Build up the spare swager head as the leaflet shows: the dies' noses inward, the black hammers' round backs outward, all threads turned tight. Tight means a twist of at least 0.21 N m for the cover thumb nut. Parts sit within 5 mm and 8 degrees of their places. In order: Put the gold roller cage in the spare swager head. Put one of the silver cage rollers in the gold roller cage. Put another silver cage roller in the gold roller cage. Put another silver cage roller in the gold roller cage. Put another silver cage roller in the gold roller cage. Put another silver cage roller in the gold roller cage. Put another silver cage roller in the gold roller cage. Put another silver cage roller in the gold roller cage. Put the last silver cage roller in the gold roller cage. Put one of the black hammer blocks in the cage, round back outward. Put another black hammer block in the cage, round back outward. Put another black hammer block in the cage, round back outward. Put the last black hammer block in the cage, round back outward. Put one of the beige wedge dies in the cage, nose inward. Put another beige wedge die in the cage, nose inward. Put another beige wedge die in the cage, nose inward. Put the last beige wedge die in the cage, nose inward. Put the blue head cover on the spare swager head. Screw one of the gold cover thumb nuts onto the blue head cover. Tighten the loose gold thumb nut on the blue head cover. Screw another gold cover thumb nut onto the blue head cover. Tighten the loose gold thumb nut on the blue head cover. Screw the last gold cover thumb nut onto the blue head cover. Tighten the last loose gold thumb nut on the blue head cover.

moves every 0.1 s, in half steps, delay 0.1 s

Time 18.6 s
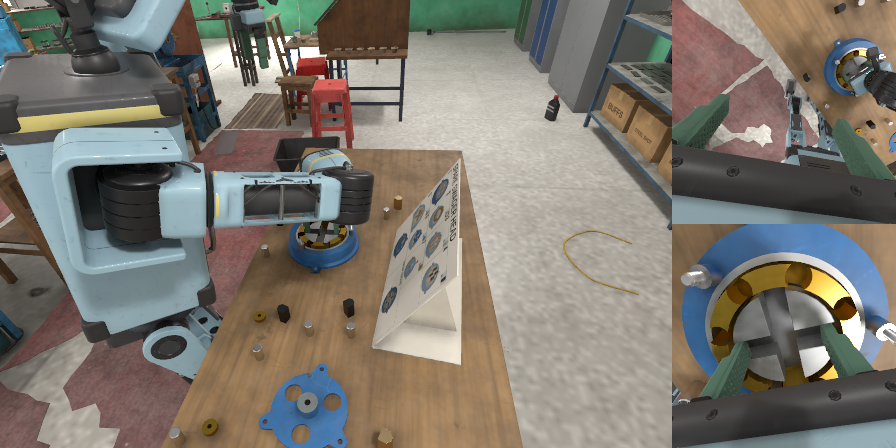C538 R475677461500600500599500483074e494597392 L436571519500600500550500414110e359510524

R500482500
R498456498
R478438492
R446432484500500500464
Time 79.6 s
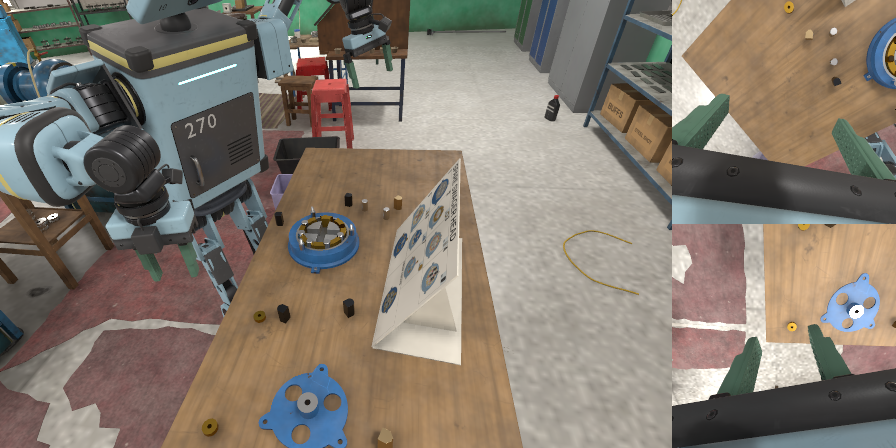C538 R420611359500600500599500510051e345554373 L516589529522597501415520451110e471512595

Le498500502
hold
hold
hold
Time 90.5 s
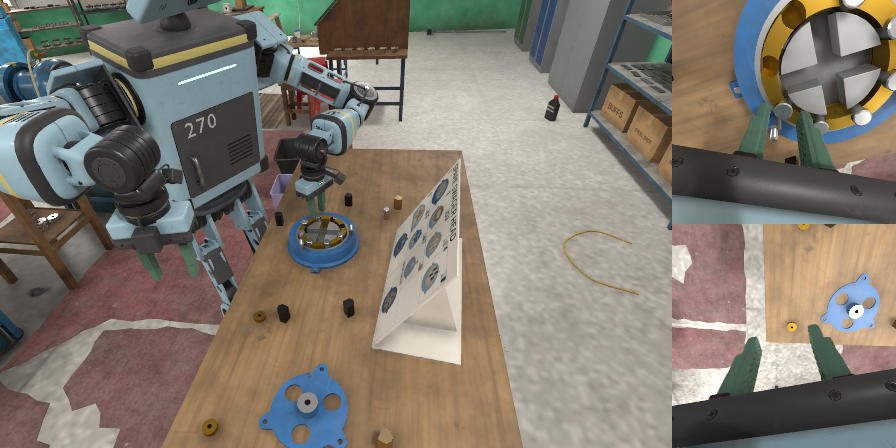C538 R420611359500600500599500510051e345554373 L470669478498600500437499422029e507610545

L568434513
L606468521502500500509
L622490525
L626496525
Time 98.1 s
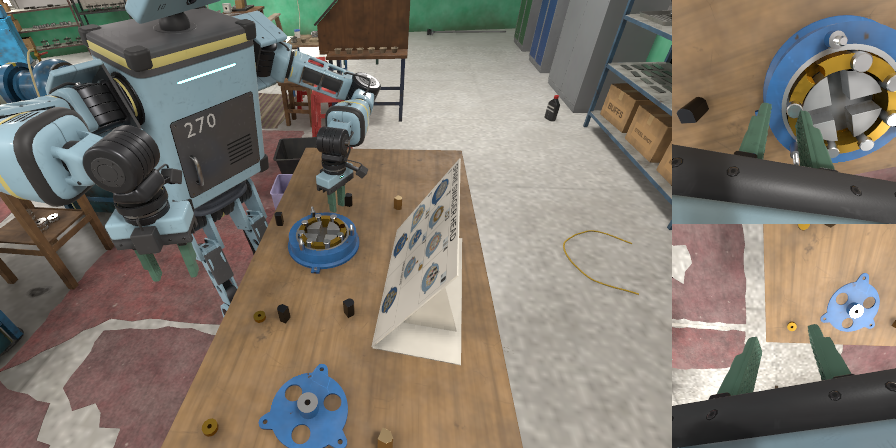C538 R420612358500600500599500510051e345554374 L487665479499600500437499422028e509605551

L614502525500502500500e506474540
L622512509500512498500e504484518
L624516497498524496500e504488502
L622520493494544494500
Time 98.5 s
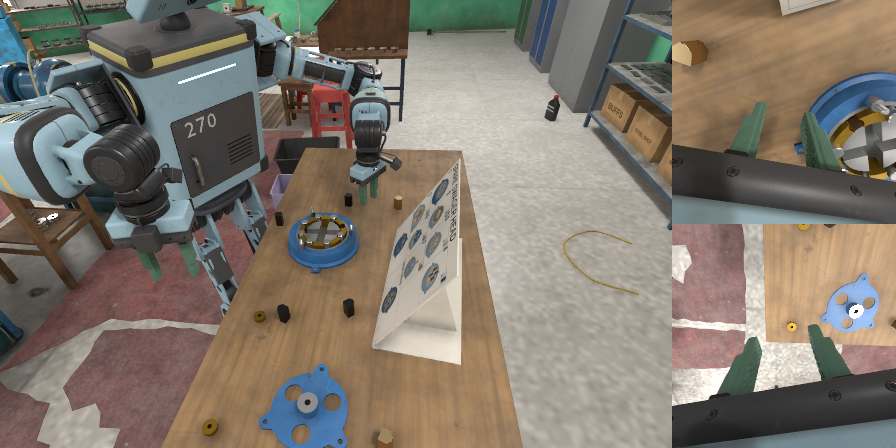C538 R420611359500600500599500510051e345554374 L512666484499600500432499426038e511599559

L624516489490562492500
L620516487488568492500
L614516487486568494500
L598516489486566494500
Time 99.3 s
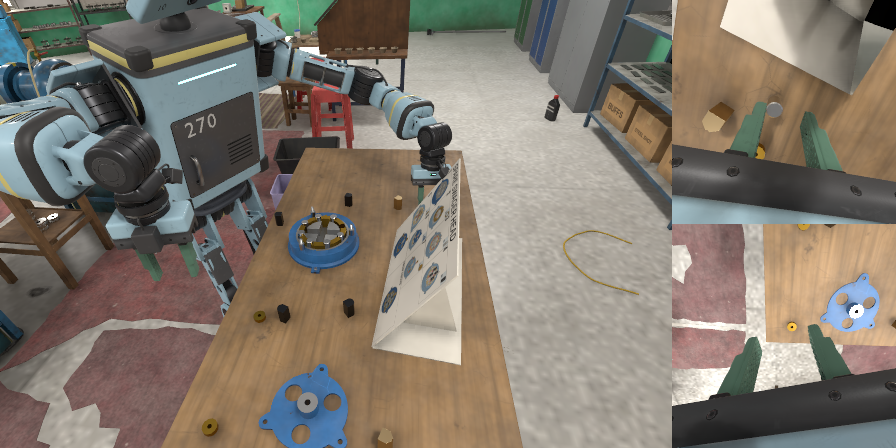C538 R420611359500600500599500510051e345554374 L556673480498598482400499506038e512599550

hold
hold
L500500498
hold
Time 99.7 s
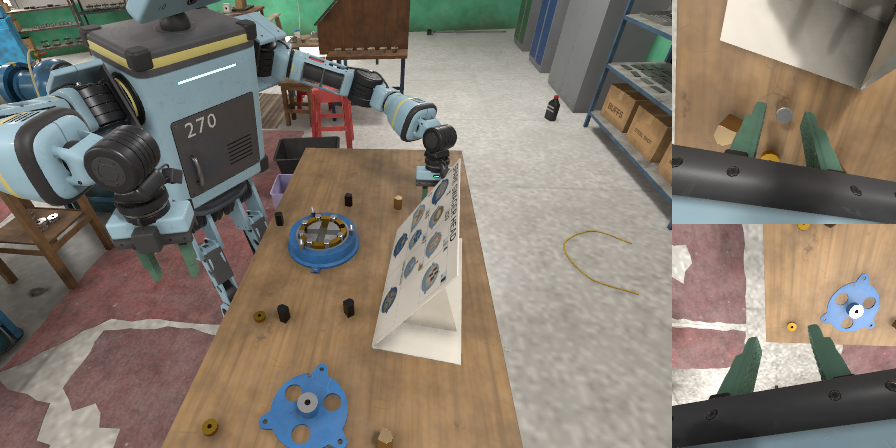C538 R420611359500600500599500510051e345554374 L558674480497598481401500516038e511600547

hold
L498506504
L498518512
L498528512
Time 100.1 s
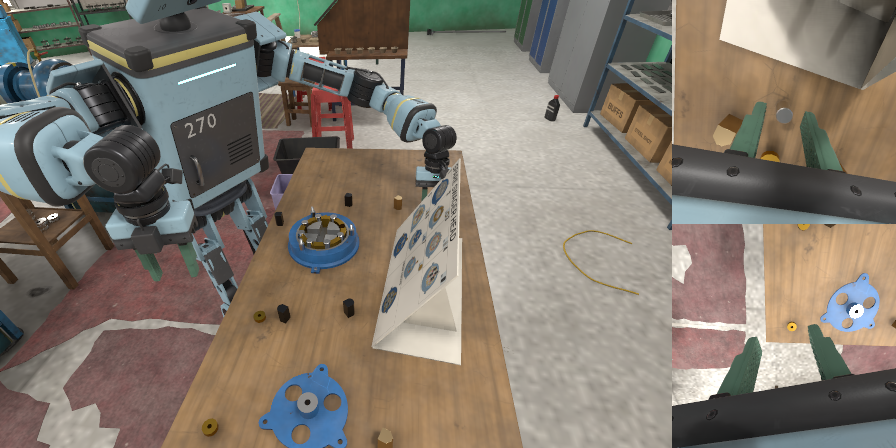C538 R420611358500600500599500510051e345554374 L557675480497598481401500516038e511601547

L498532506
L498524500
L500512500
hold
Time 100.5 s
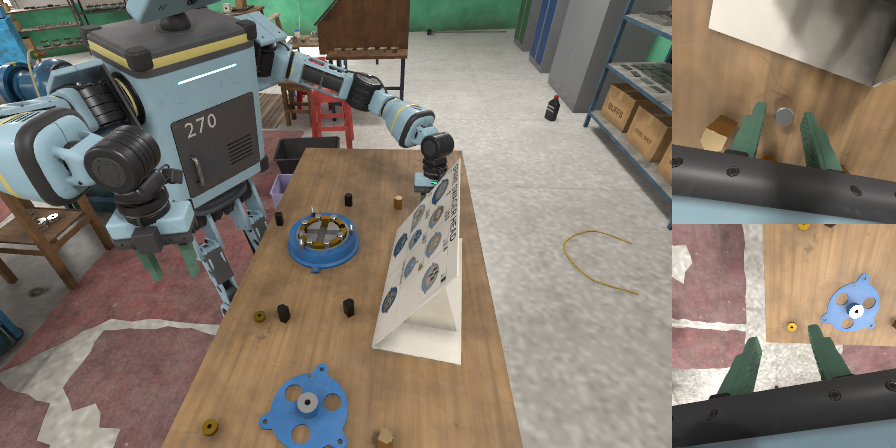C538 R420611359500600500599500510051e345554374 L557681482497598481401500516038e510603547

L500500500500500500462
Le502492500
hold
hold
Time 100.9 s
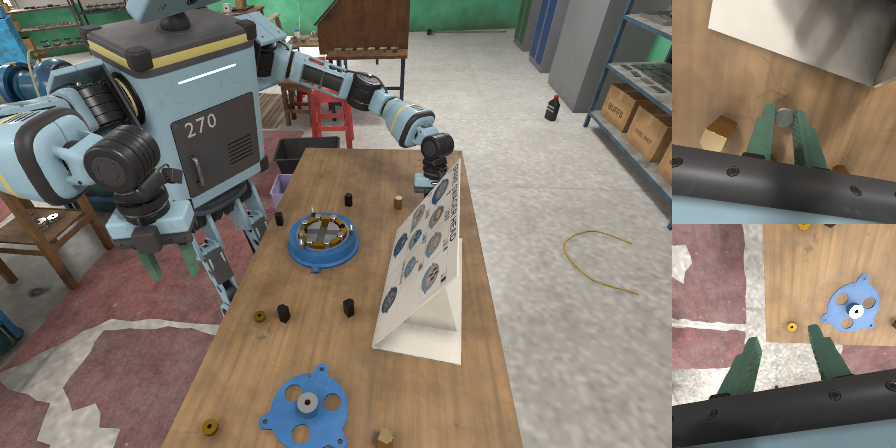C538 R420611359500600500599500510051e345554374 L557681482497598481401500516019e510603546

hold
hold
L500482500
L498460502
L484434508
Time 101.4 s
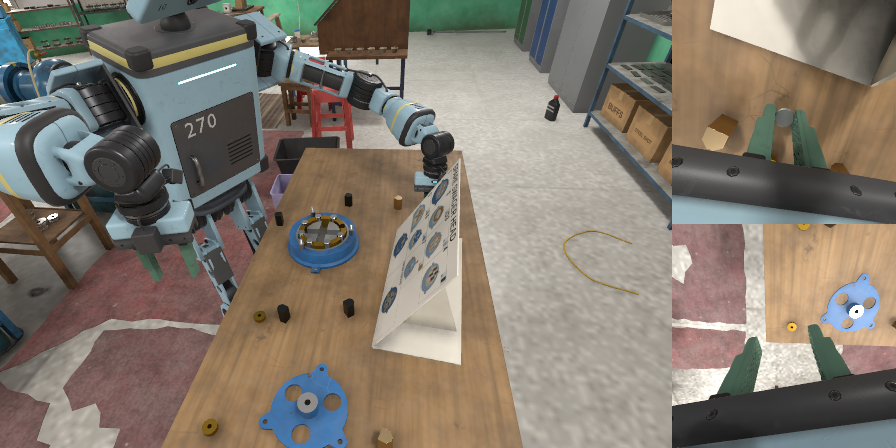C538 R420612359500600500599500510051e345554374 L557678482497598481401500516019e510602547

L464418514
L438414515
L414424511
L396450495e500476546
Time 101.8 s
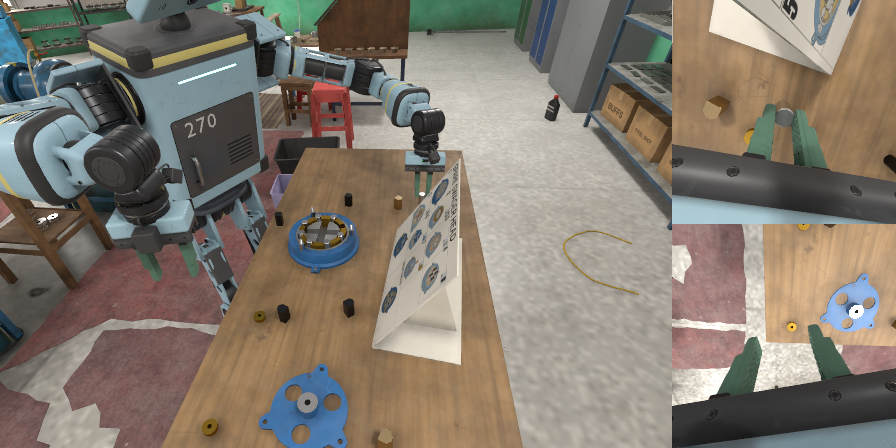C538 R420611359500600500599500510051e345554374 L547661484498598480401501515019e512595559

L386474475
L380492463
L382500459500500500500
L382502457
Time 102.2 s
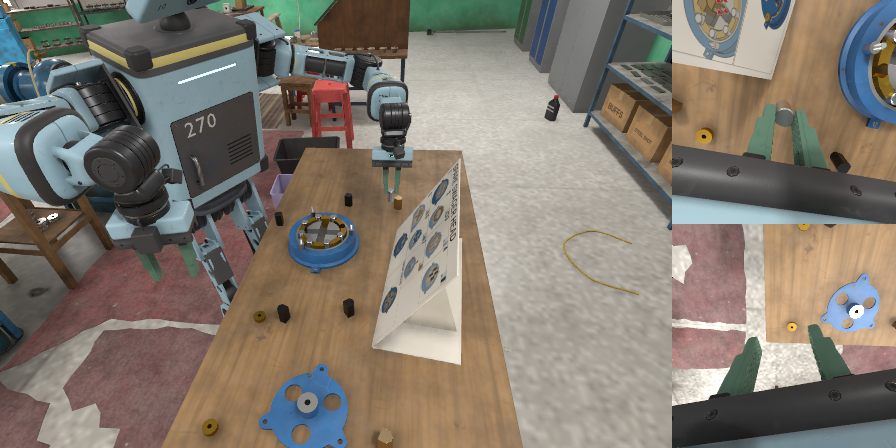C538 R420612359500600500599500510051e345554374 L522656479497598480401500515019e512593565

L382500457
L386506459e500516450
L396514461
L426530473
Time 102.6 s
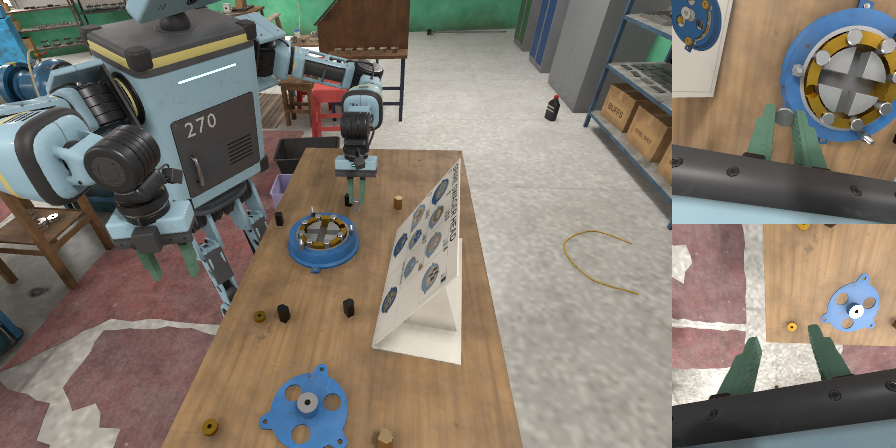C538 R420611359500600500599500510051e346554374 L497657469497598480401500516019e512597557

L458544484
L482540494500500500500
L496524498
L500510500
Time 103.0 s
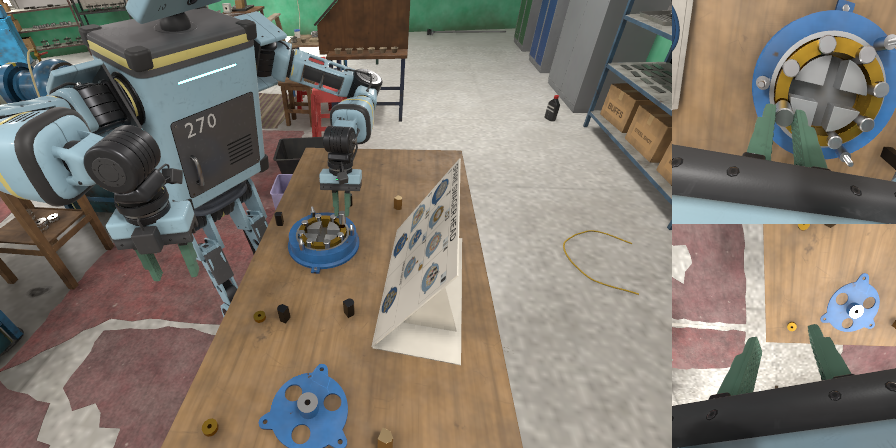C538 R420611359500600500599500510051e345554374 L489665466497598480401500516019e511602550

hold
hold
L502502500498500500500
L502504502496500502500
L502506502496500504500
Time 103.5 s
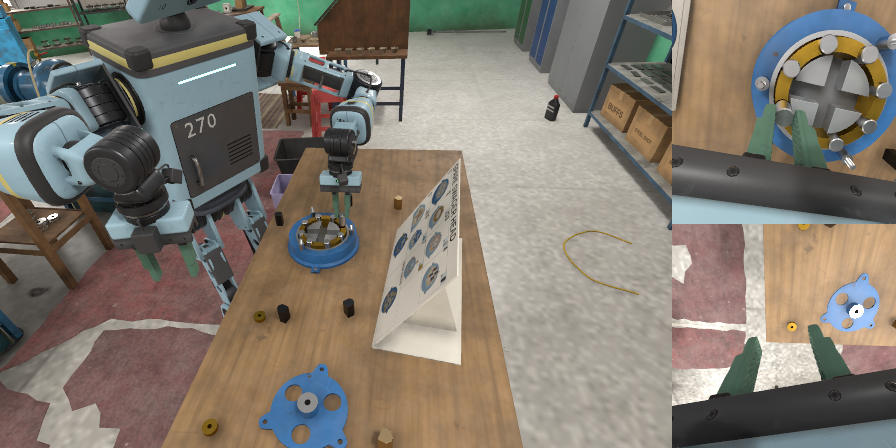C538 R420611359500600500599500510051e345554374 L489666466497598480401500516019e510603551

L500508500496500502500
L500512500
L500512500
L500512500
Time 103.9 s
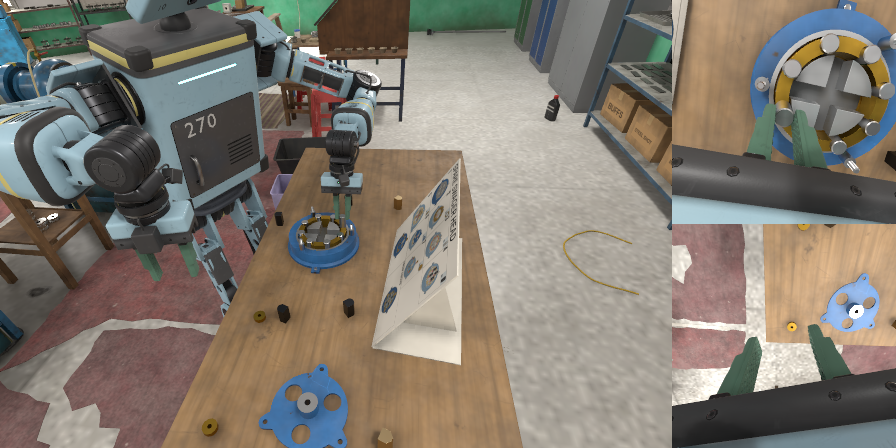C538 R420611359500600500599500510051e345554374 L489668467495597477401499516019e510604552

L500510500
L500510500
L500512500
L500512500
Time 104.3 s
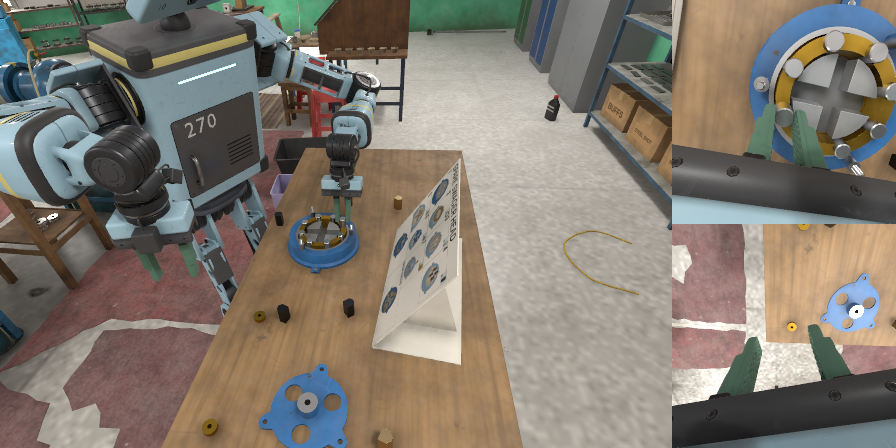C538 R420611359500600500599500510051e345554374 L489670467495597477401499516019e509605552

L500510500
L500510500
L500508500
L500506498500500500510
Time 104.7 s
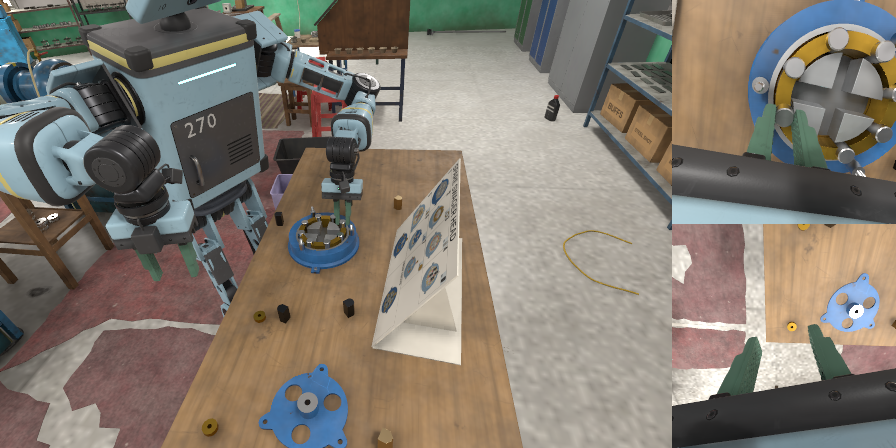C538 R420611359500600500599500510051e345554374 L489673467496597477401499516019e509606552

L500504498500500500509
hold
hold
hold
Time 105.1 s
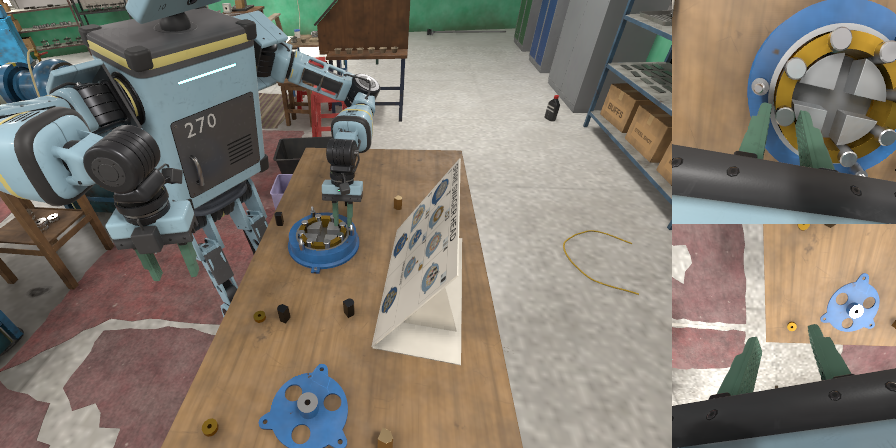C538 R420611359500600500599500510051e345554374 L489674466496597477401499516028e509607552

hold
L500476502502494500500
L502452510504484500500
L508450544506460500500
L513464584510436500514e507476560
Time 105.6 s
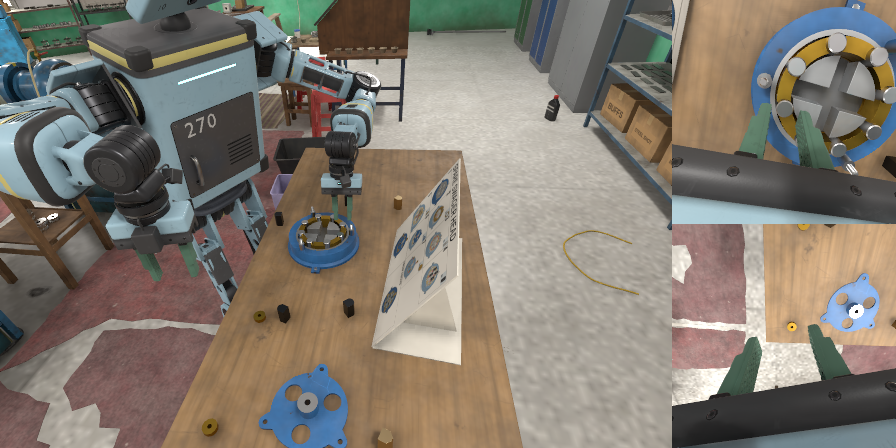C538 R420611358500600500599500510051e345554374 L489667468498598479400499506028e510605552

L515480606512424502500
L513494612512424504500
L511502614512424506500
L511508610512424506500
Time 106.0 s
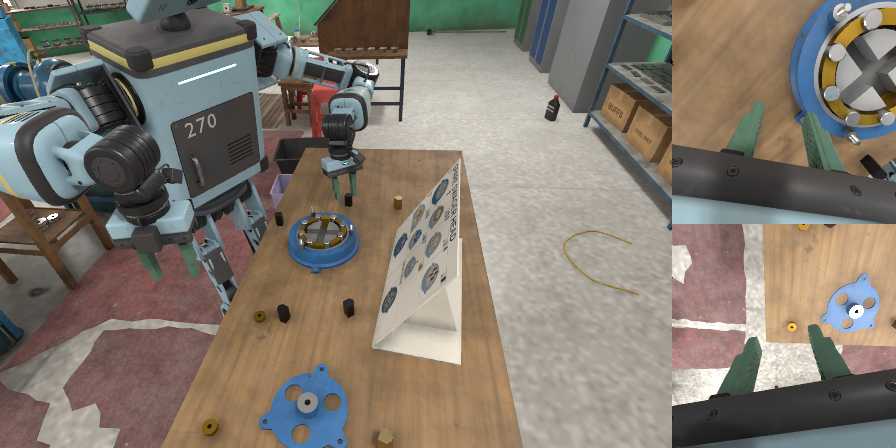C538 R420611359500600500599500510051e345554373 L492663491505599488412499453042e509601568

L509524594512424508500
L507538572510426510500
L502542540506440510500
L500536512504458506500
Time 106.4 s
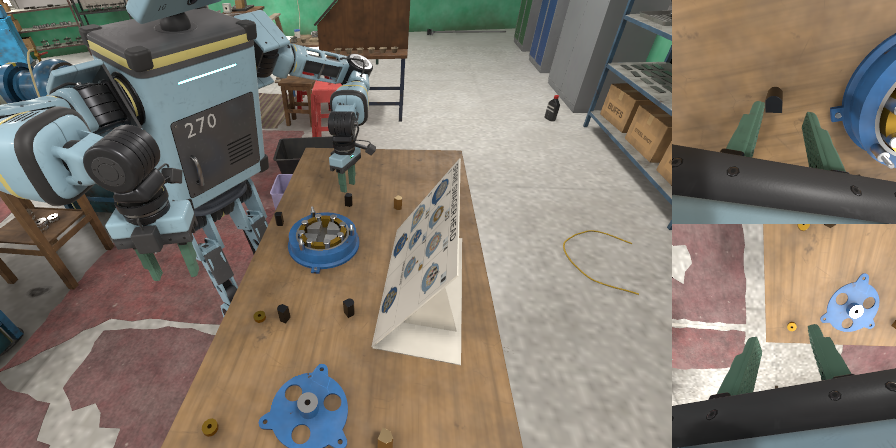C538 R420611359500600500599500510051e345554373 L494669510502600499450500413042e505599584

L500522500502478502500
hold
L500500500500500500500
hold
L500502502
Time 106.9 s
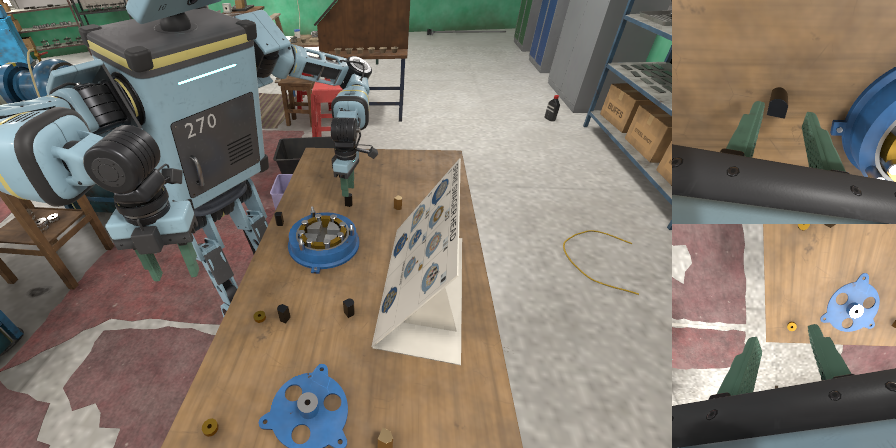C538 R420611359500600500599500510051e345554373 L494673510500600500463500407042e504602584

L498510508e500494504
L494522514
L496532510
L498538504
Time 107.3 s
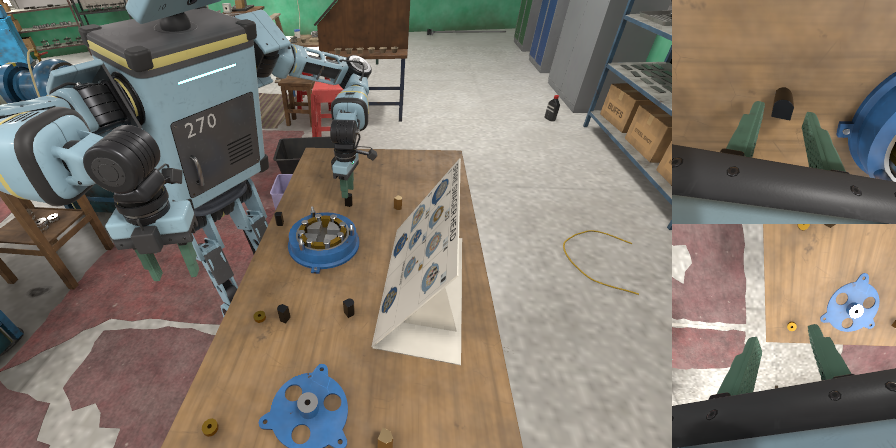C538 R420611359500600500599500510051e345554374 L493676512500600500463500407042e504601585

L500524500
hold
hold
L500500500500500500460
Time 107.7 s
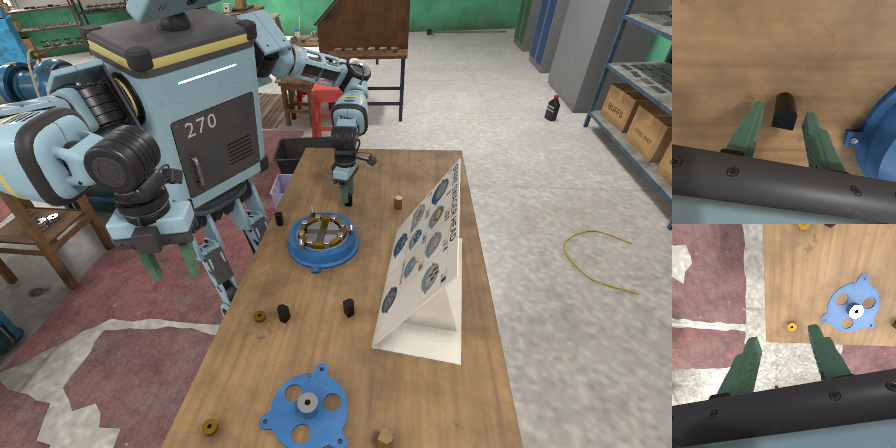C538 R420611359500600500599500510051e345554374 L493680512500600500463500407042e503603584

L500500500500500500460
L500500500500500500465
hold
hold
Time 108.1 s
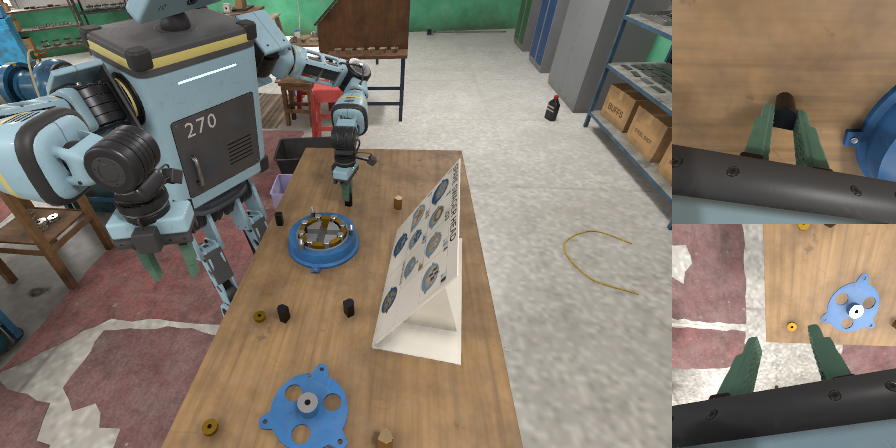C538 R420611359500600500599500510051e345554374 L493680512500600500463500407022e503603584

hold
L500482500
L500460500
L500430500
L498408496
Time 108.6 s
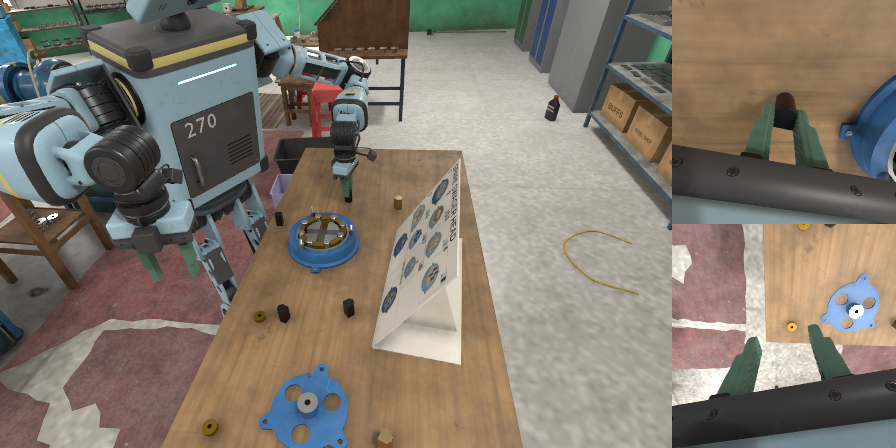C538 R420611359500600500599500510051e345554374 L493675512500600500463500407021e504602585

L494406466500496500500
L487424434500492502500e527498434
L479454402500490502500e529518394
L475482380500488500500e521532370
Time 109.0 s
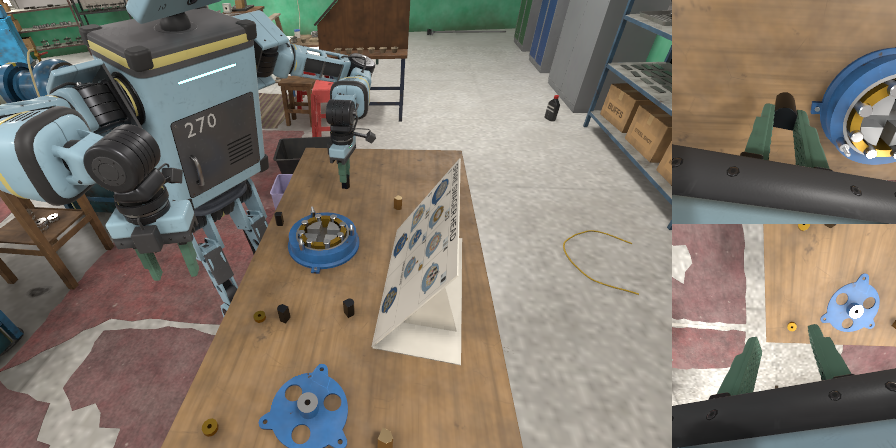C538 R420611359500600500599500510051e345554374 L491657502500600500467500406021e507598580

L473496372500488500500e511534362
L473500374500488500500e499526364
L475506380500488500500
L477514388498488498500
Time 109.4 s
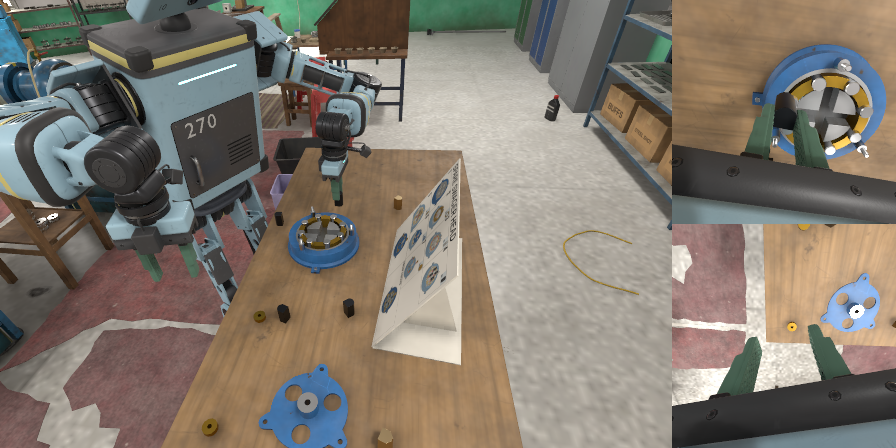C538 R420612359500600500599500510051e346554373 L485656475499600501476501403021e510604551

L485534426498488498500
L494548462498488500500
L498542488
L500526500
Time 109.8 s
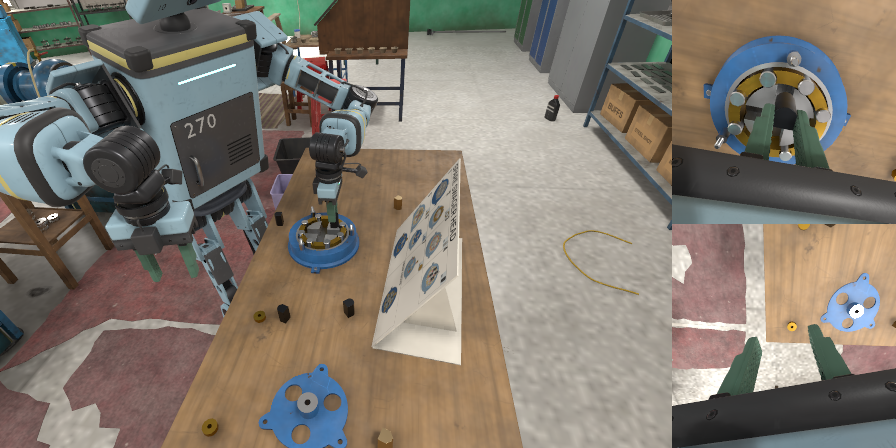C538 R420612358500600500599500510051e345554373 L483664461500600500484500401021e505609534

L500510500
L500504500
hold
hold
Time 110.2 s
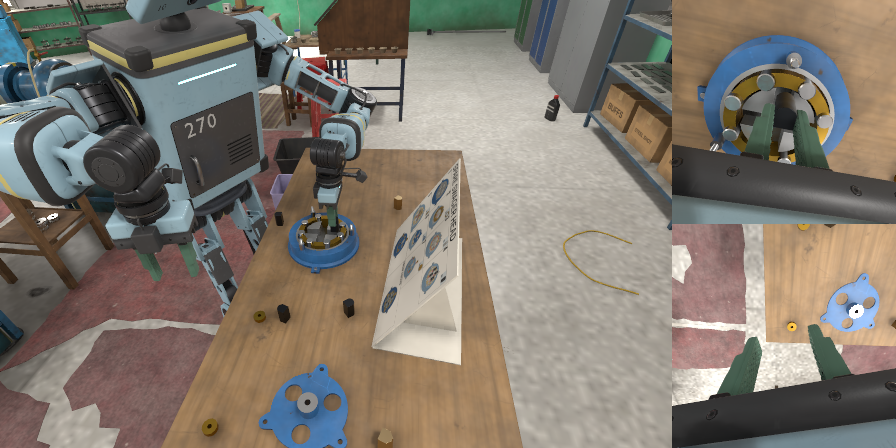C538 R420611359500600500599500510051e345554374 L483667461500600500484500401021e504611534

hold
L500502500
L500508500
L500512502
L502510502
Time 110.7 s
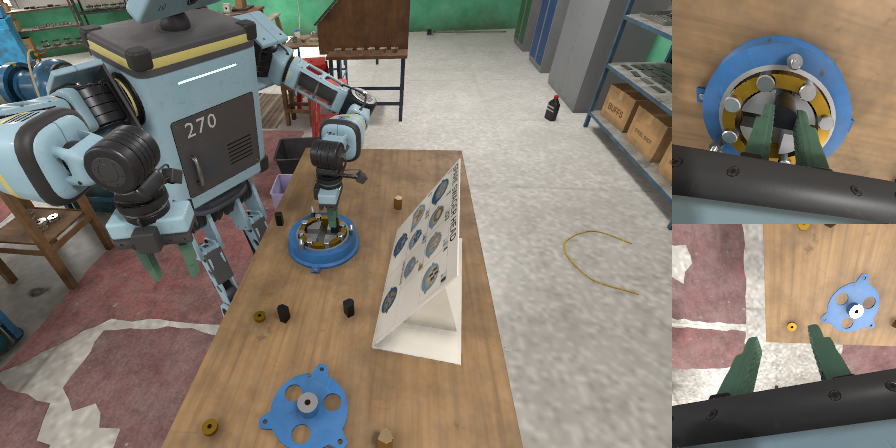C538 R420611359500600500599500510051e345554373 L483668461500600500484500401021e504611534

L502510500
L500510500
L498510500
L500510500
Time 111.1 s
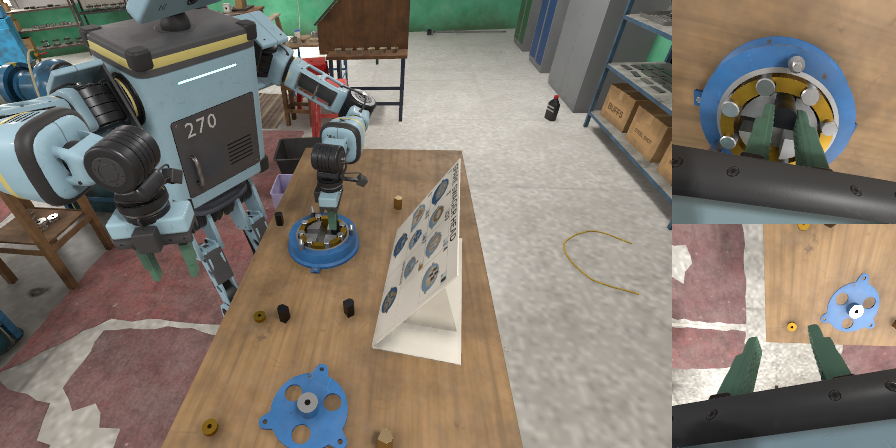C538 R420611359500600500599500510051e345554373 L483670461500600500484500401021e504613535

L500512500
L500510500
L500510500
L500510500
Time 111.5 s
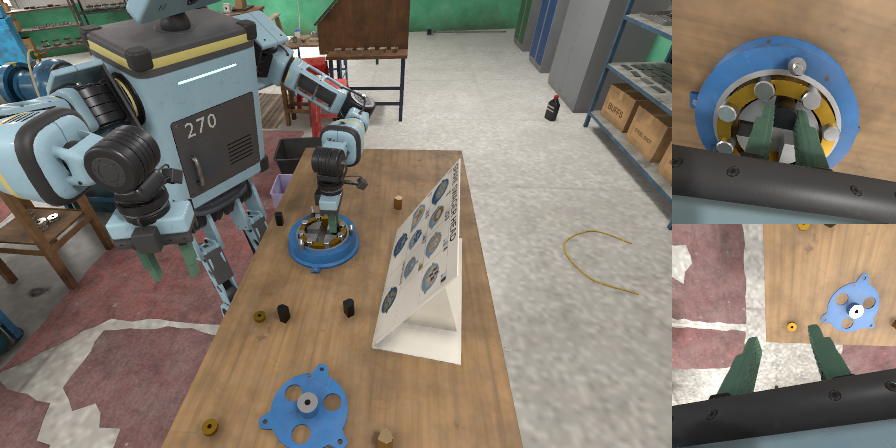C538 R420611359500600500599500510051e345554373 L483673461500600500484500401021e503614535

L500512500
L500510500
L500506500
L500504498500500500510
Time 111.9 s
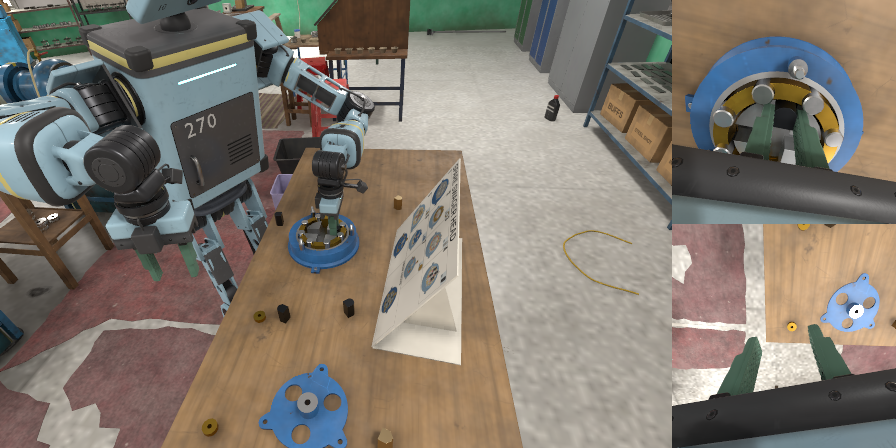C538 R420611359500600500599500510051e345554373 L483675461500600500484500401021e503615535

L500502500500500500508
L500500500
hold
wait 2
R502510522500510500491 L500476500
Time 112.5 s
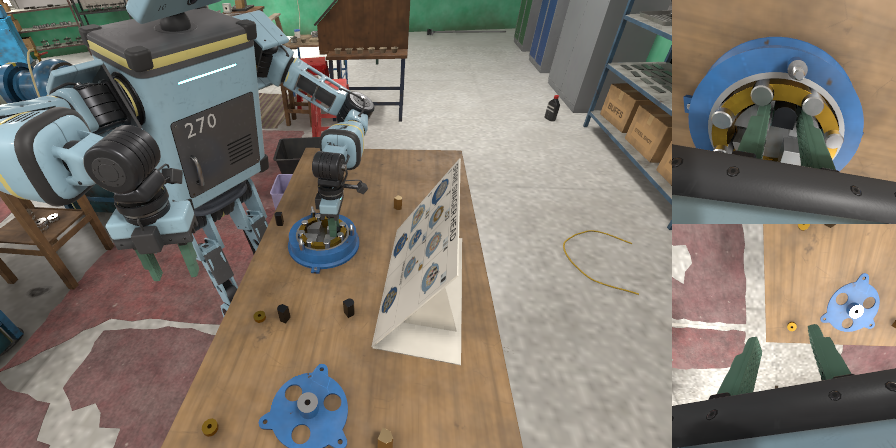C538 R420611359500600500599500510051e345554373 L483676461500600500484500401029e502615535

R506522548500522500500 L502450504e514474500
R511536576500532500500 L520426516500502500500e524460516
R515546598500538500500 L540416532500504500521e530454532
R517552612500540500500 L558418545500504500500
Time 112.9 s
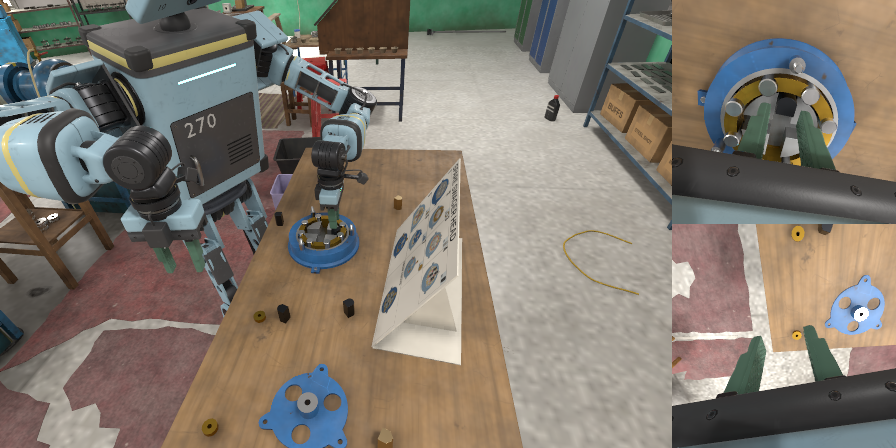C538 R422616368500600500600500496042e346555373 L484666462500600500484500401029e505610536

R515554614500542498500 L566428553502504500500
R515552614500542498500 L570434555502506500500
R515554616500542500500 L573434557500506500500
R515554614500542500500e574502505 L573436557500504502500
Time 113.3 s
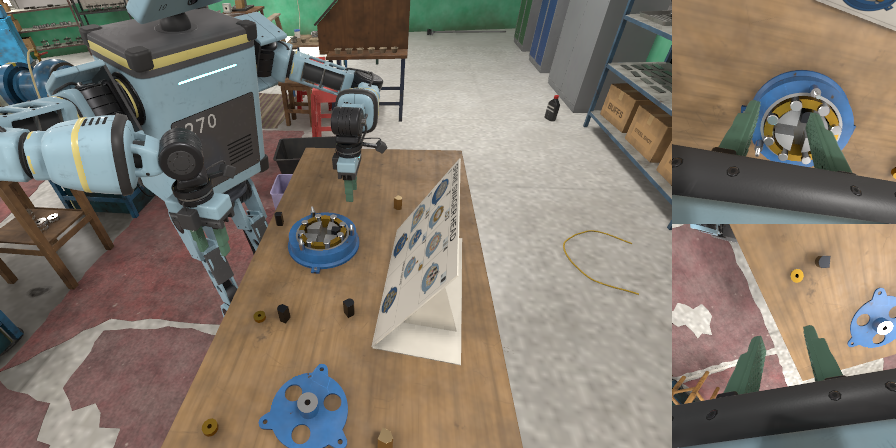C538 R425628393500600500594500465042e353556373 L498649473500600500480500402050e511600548

R515554614502542498500e582504509 L573436557500504502500
R517552614502542498500e590510515 L572434555500504500500
R515554614502542500500e600522521 L570436555502504500500
R517550614500542498500e606526531 L574432555502506500500
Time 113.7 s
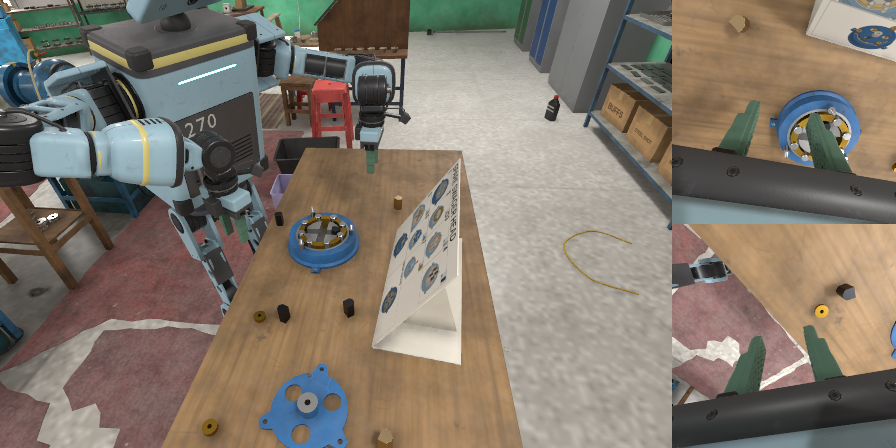C538 R429640418500600500579500438042e372558375 L514635486499600500477499403050e513592561

R515556616500542500500e610538539 L573440557502506500500
R515552614502542500500e606546549 L573434557500504500500
R515552614502542498500 L568434555500504500500
R515554614500542498500 L558446545
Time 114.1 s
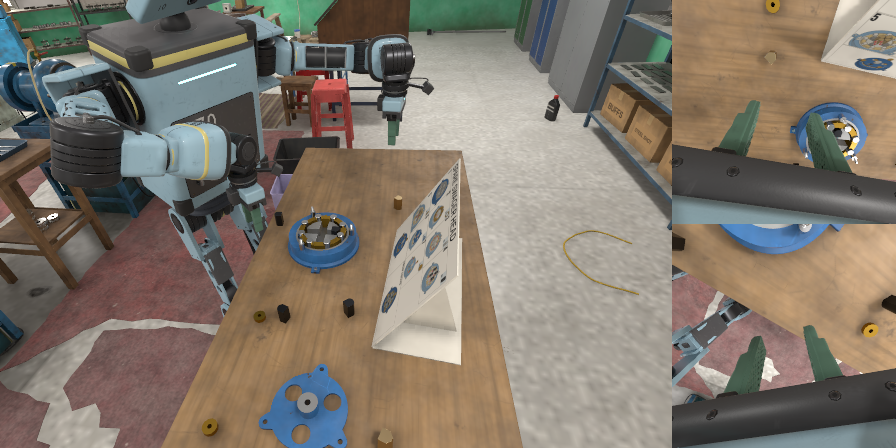C538 R433651443499600500556500417042e396565383 L530621498500600500473500404050e513583570

R517552614500542498500 L546458536500502500500e498470516
R515552614502542500500 L526478520
R515552614502542500500 L508492506
R513544598500542498500
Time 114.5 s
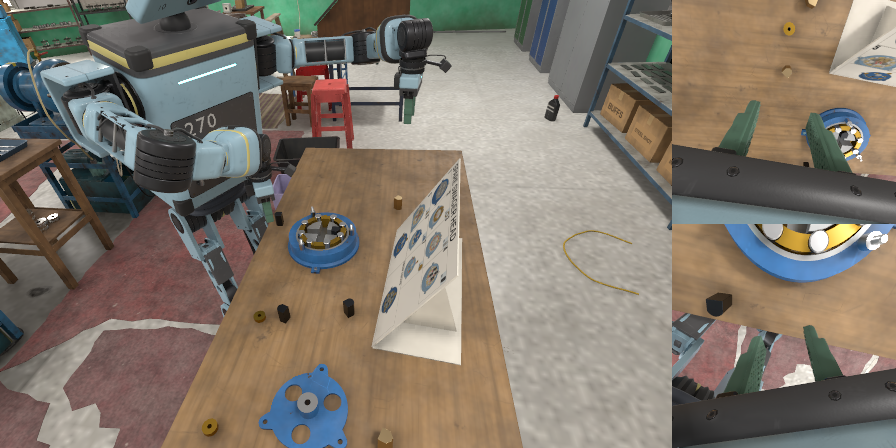C538 R436663468500600500527500404042e415579400 L540611506499600499471499404050e513578574

R511536582500540498500e539548570 L500500500
R509526560500534500500e524534552
R506518538500524500500e512524534
R502508518502512498500
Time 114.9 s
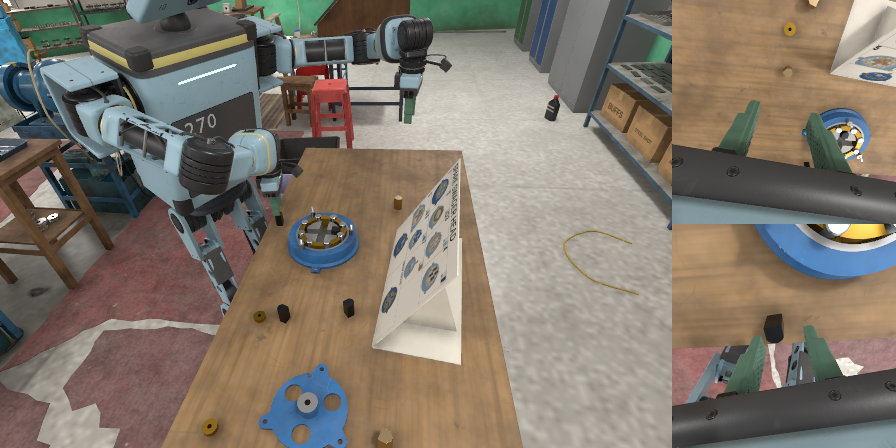C538 R439671486499600499498499400042e424591415 L540612506499600500471500404050e513578574

hold
R500500500500500500500
hold
hold
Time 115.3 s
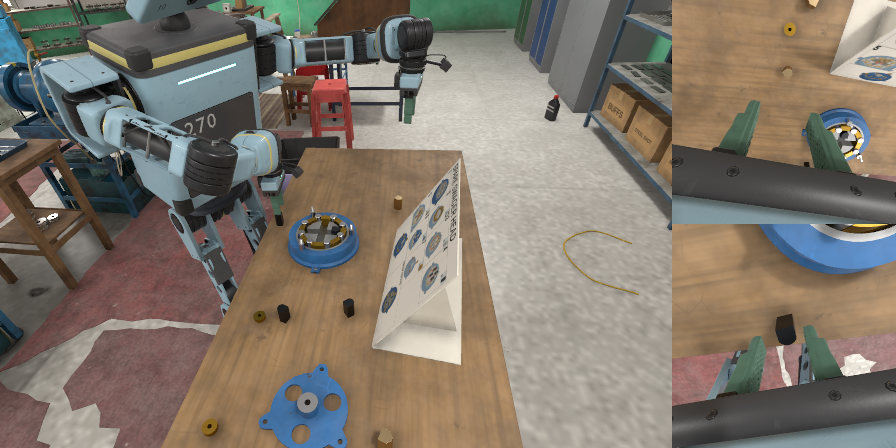C538 R439673488500600500493500400042e425593417 L540611506500600500472500404050e513578574

R496526498
R494546496
R494540498
R498520500
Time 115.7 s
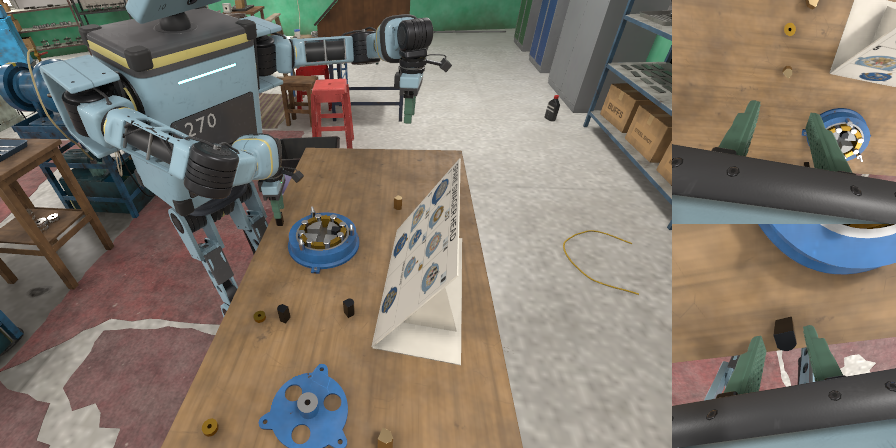C538 R438678488500600500493500400042e424596418 L540612506499600500472500404050e513578574

hold
hold
R500500500500500500460
R500500500500500500460
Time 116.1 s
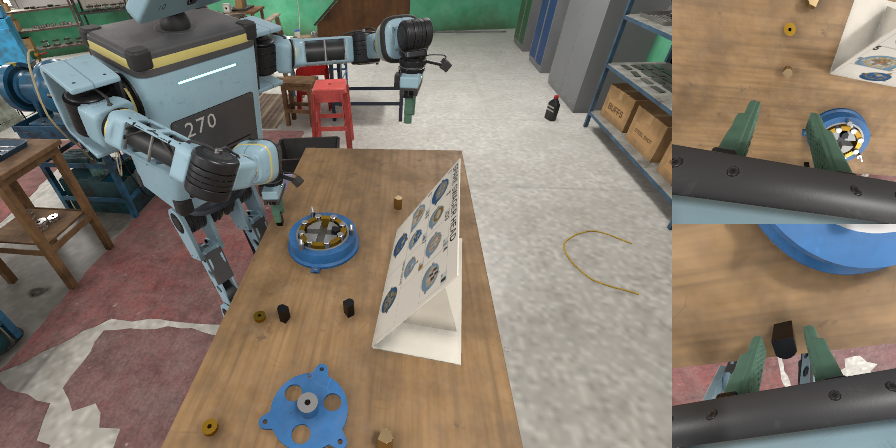C538 R438680488500600500493500400042e424597418 L540611506500600500472500404050e513578574

R500500500500500500460
hold
hold
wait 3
R500482500
